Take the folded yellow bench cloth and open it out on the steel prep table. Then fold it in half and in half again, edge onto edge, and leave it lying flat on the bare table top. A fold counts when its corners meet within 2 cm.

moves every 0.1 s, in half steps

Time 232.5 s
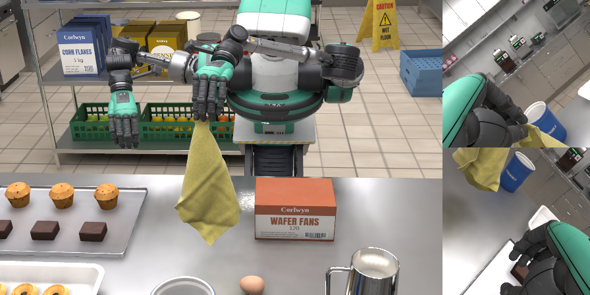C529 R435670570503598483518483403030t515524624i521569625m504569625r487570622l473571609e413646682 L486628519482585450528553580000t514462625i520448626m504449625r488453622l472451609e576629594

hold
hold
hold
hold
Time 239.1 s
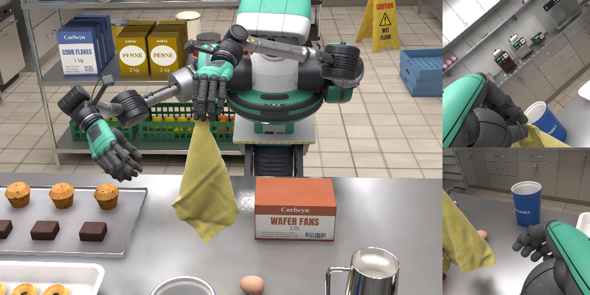C529 R444663527572570501509492401064t515507624i521586625m504586625r487586621l472589609e425672622 L486628519482585450528553580000t514462625i520448626m504449625r488453622l472451609e576629594

R538520452506502474500
R553532454503502479500
R553534466502502485500e518520487
R540526480501502489500
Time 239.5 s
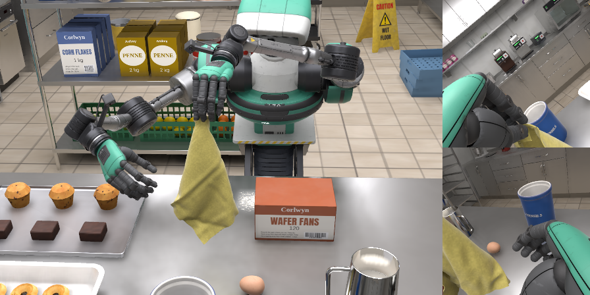C529 R454668518582557503507495400064t515507624i521586625m504586625r487586621l472589609e431675616 L486628519482585450528553580000t514462625i520448626m504449625r488453622l472451609e576629594

R520512491501502494500
R506506499
hold
hold
hold
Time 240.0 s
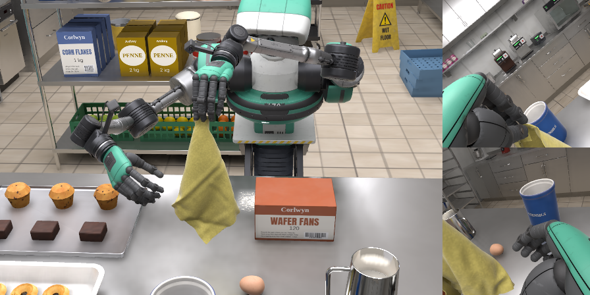C529 R457670517584554503506495400064t515507624i521586625m504586625r487586621l472589609e432676616 L486628519482585450528553580000t514462625i520448626m504449625r488453622l472451609e577629594

R522516499500496500500t500503500i500497500m500497500r500497500l500497500
R544532495500492500500t500505500i500494500m500495500r500495500l500495500
R552540495500490500500r500495500l500495500
R546536495500490502500t500504500i500495500m500495500r500495500l500495500
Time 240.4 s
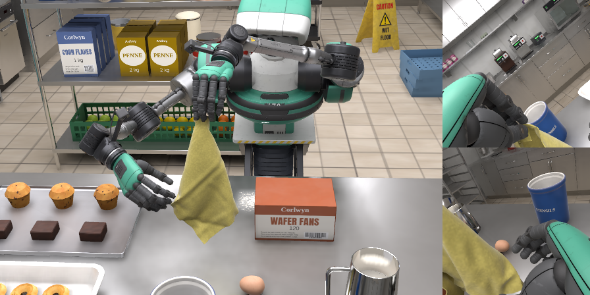C529 R464675516584554506511495401056t515511624i521582625m504582625r487582621l472584609e434679615 L486628519482585450528553580000t514462625i520448626m504449625r488453622l472451609e577629594

R534528498500492500500t500504500i500495500m500495500r500495500l500495500
R522516499500496500500t500504500i500495500m500495500r500495500l500495500
R510506500t500504500i500495500m500495500r500495500l500495500
Rt500504500i500495500m500495500r500495500l500495500
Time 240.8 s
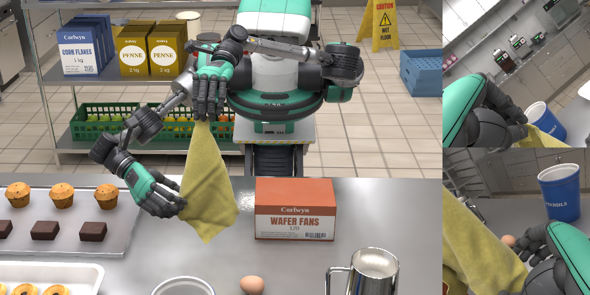C529 R469680515583555510515495401046t515515624i521576625m504576625r487576621l472578609e436681614 L486628519482585450528553580000t514462625i520448626m504449625r488453622l472451609e577629594

Rt500504500i500495500m500495500r500495500l500495500
Rt500504500i500495500m500495500r500495500l500495500
Rt500504500i500496500m500495500r500496500l500495500
Rt500505500i500496500m500495500r500496500l500495500
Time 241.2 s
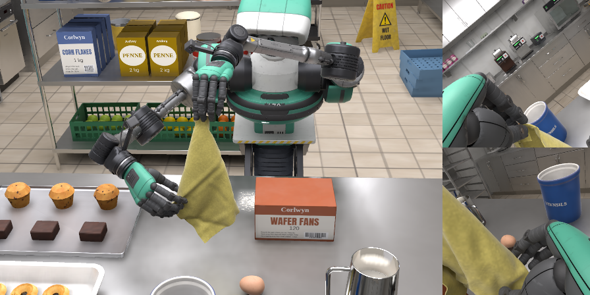C529 R469680515583555510515495401036t515520624i521570625m504570625r487570621l472572609e436681614 L486628519482585450528553580000t514462625i520448626m504449625r488453622l472451609e577629594

Rt500505500i500496500m500495500r500496500l500495500
Rt500505500i500496500m500495500r500496500l500495500
Rt500505500i500495500m500495500r500496500l500495500
Rt500505500i500495500m500495500r500496500l500495500
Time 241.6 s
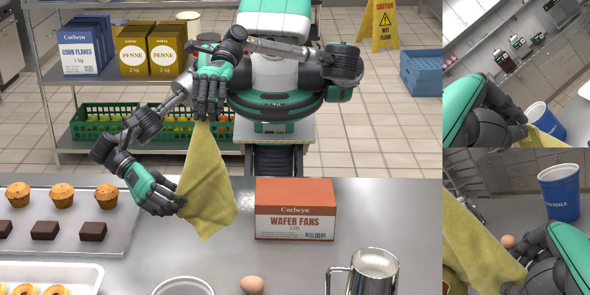C529 R469680515583555510515495401026t515525625i521566625m504565625r487566621l472566609e436681614 L486628519482585450528553580000t514462625i520448626m504449625r488453622l472451609e577629594

Rt500505500i500495500m500495500r500496500l500495500
Rt500505500i500495500m500495500r500496500l500495500
Rt500505500i500495500m500495500r500496500l500495500
Rt500505500i500495500m500495500r500496500l500495500
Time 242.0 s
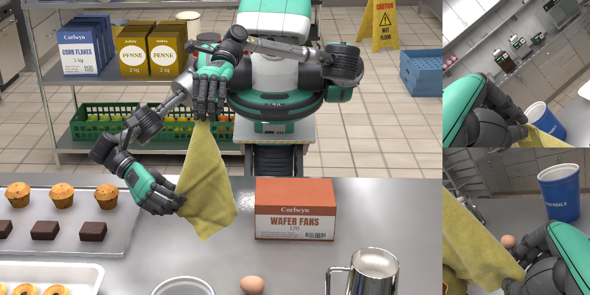C529 R469680515583555510515495401014t515531625i521560625m504559625r487562621l472560609e436681614 L486628519482585450528553580000t514462625i520448626m504449625r488453622l472451609e577629594

Rt500505500i500495500m500495500r500496500l500494500
Rt500505500i500495500m500495500r500496500l501494500
Rt500505500i500495500m500495500r500495500l501494500
Rt500506500i500494500m500495500r500495500l501495500
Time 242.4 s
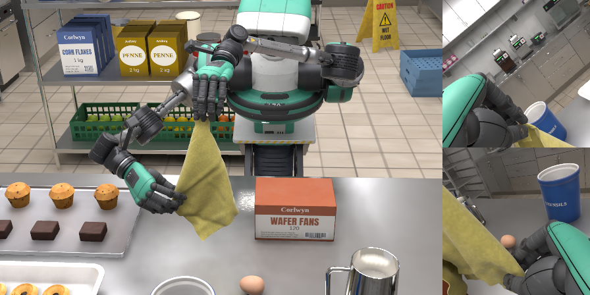C529 R469680515583555510515495401002t515536625i521554626m504553626r487557621l472553609e436681614 L486628519482585450528553580000t514462625i520448626m504449625r488453622l472451609e577629594

Rt500506500i500494499m500494500r500495500
Rt500507500i500494499r500495500
Rr500495500
Rt500509497i499494498m500497498r500496500
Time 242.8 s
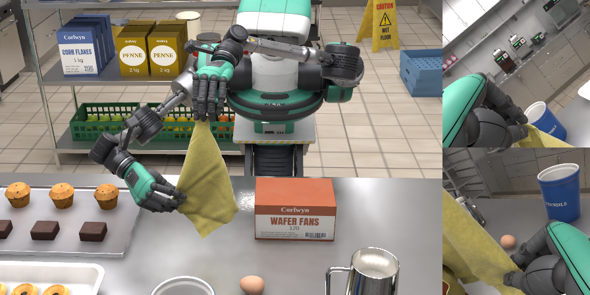C529 R469680515583555510515495401000t515538626i522551626m504549627r487550622l473549609e436681614 L486628519482585450528553580000t514462625i520448626m504449625r488453622l472451609e577629594

Rt501515495i499492497m501495497
Rt501518494i498490497m501494497
hold
hold
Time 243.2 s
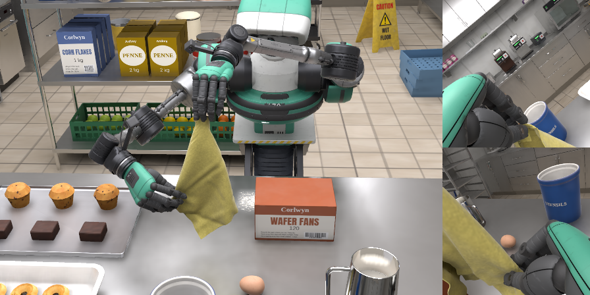C529 R469680515583555510515495401000t515538626i521551626m504549627r487547621l473549609e436681614 L486628519482585450528553580000t514462625i520448626m504449625r488453622l472451609e577629594

hold
hold
hold
hold
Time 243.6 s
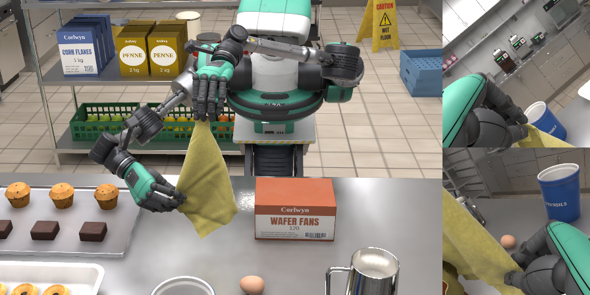C529 R469680515583555510515495401000t515539626i521552626m504549627r487547621l473549609e436681614 L486628519482585450528553580000t514462625i520448626m504449625r488453622l472451609e577629594

hold
hold
hold
hold
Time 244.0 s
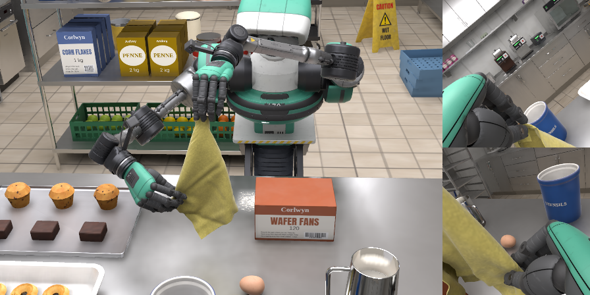C529 R469680515583555510515495401000t515539626i521552626m504549627r487547621l473549609e436681614 L486628519482585450528553580000t514462625i520448626m504449625r488453622l472451609e577629594

hold
hold
hold
hold
R493496498498500507500 L505504495500502500500
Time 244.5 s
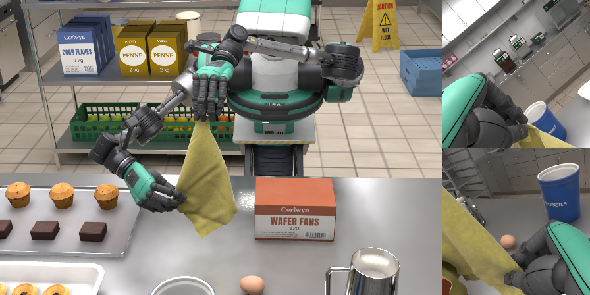C529 R469680515583555510515495401000t515539626i521552626m504549627r487547621l473549609e436681614 L486628519482585450528553580000t514462625i520448626m504449625r488453622l472451609e577629594

R485492491493502514500 L509510485500504500500
R478488485490506519500 L515516478500506500500e517504494
R473488482489508523500 L520520472500508500500
R471486482488508528500 L521522470500508500500
